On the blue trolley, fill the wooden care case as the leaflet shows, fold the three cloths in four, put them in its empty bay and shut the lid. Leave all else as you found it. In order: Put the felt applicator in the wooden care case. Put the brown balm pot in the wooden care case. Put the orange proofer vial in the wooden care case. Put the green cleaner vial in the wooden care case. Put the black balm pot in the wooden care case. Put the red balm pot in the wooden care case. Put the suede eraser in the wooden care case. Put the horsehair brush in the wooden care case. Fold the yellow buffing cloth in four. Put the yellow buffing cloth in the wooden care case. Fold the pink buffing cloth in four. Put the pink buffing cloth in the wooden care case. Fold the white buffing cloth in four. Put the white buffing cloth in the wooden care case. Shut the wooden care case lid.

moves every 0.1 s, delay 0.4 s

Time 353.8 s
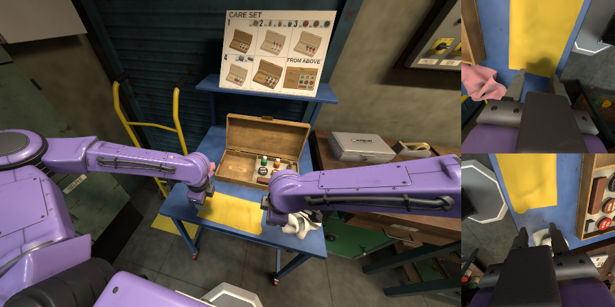C544 R537624307504598517525482595046e592524257 L477634325501600506474506404052e399552305

R533476501492500502500e521508483
R526481501494500501500e515506488
R516488500496500500500
R508494500
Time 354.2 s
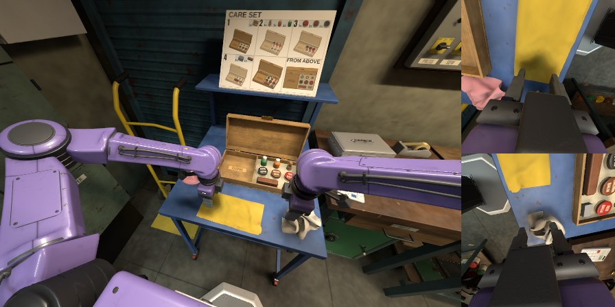C544 R550615308501600506526494596050e604527249 L482635327500600500474500403055e405551309

hold
hold
hold
L501505500
